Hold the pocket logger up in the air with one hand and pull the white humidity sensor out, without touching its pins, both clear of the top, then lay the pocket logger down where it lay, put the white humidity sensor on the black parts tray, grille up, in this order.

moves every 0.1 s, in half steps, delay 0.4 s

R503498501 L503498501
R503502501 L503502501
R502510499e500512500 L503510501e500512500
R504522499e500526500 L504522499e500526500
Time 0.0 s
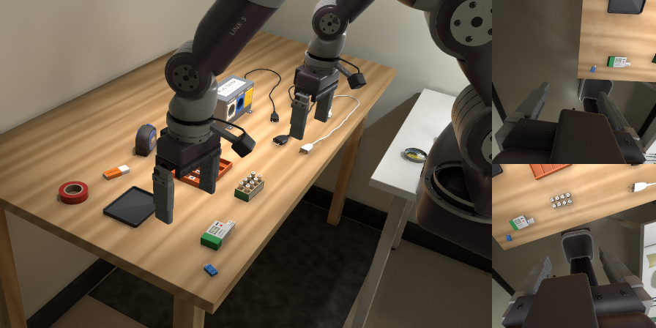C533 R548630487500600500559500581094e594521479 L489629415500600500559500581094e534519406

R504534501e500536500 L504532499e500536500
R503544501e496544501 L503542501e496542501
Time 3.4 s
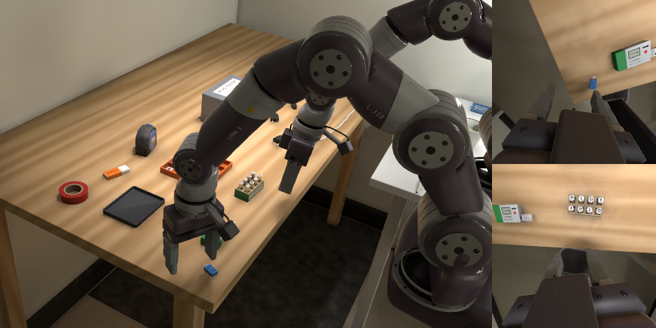C533 R541665484482598495524510597046e599559479 L493669425500600504587499549070e537560410

R473466484498456524500 L516494539504550501500
R476466485498456524500 L516496539504550501500
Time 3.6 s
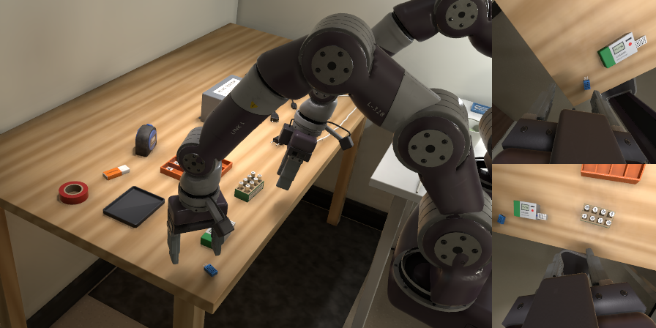C533 R538661482475596490507512599046e602558479 L494669429500600505595498531070e538559412

R476466485498456524500 L518496538504548501500
R478464484497456522500 L517496536504546501500
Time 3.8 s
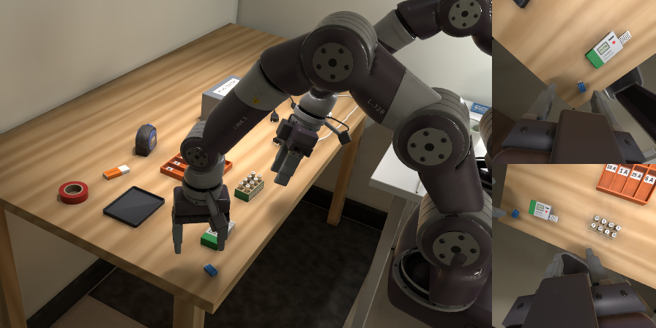C533 R535658481469594485489513599046e603557479 L496668434501600506599498513070e538559414

R478466484497456522500 L514498533504540501500
R478468484497458522500 L510500524503530501500
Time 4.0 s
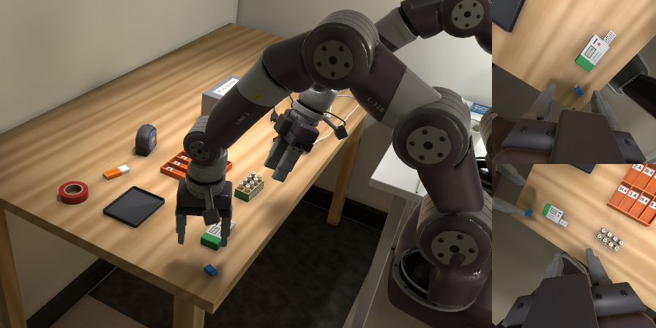C533 R532654479464591479472512595046e605557480 L497668438502600507600498494070e539559415

R482472485496464520500 L507500514503518501500
R488478489497472516500 L505498507503510501500
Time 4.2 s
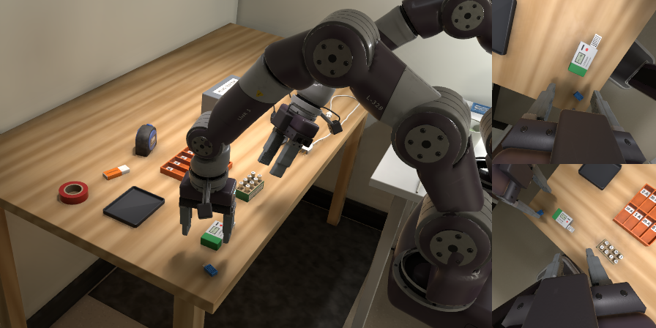C533 R529651477460587471456509589046e606558480 L499667442503600508597499476070e540559417

R494484494499482511500 L503498503
R497490497500492506500
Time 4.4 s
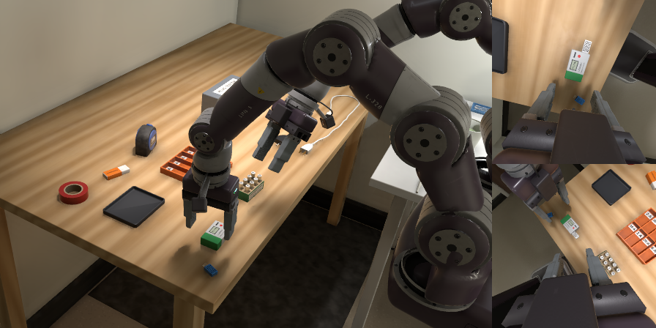C533 R526647476459583464441506581046e606559481 L500667446504600508592499462070e540560419

hold
hold
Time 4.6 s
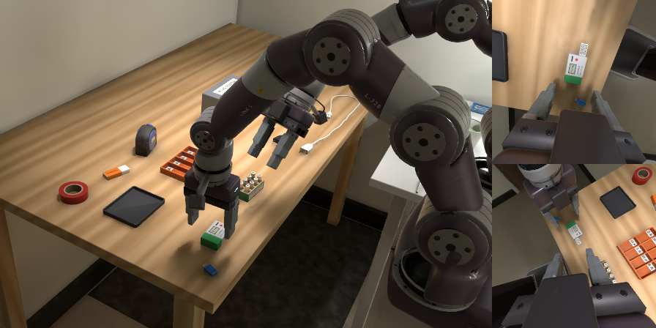C533 R524645474458580457431502573046e605561482 L500668447504600509590500457070e541560420

hold
hold
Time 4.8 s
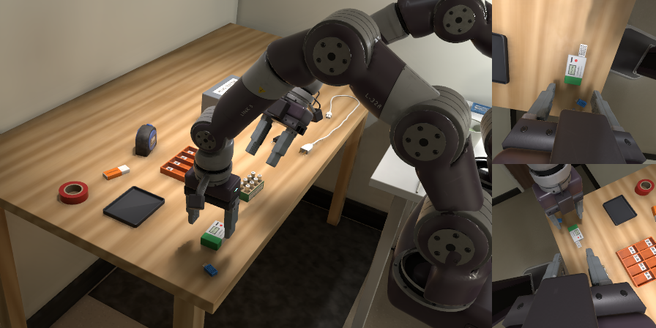C533 R523643474458579455427500569046e605561483 L500668447504599509590500456070e541560420

hold
R504498499 L504496499
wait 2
